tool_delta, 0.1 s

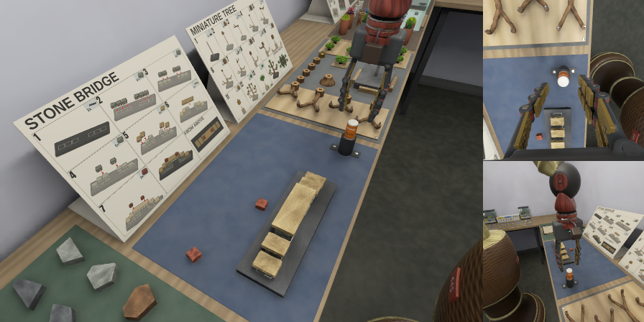R 264 402 588, -1 100 0, 86 1 -51, 57. Base. Camera 545, -3 70 72, 100 4 0

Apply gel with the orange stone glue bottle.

R503500544499502500500 B500500500
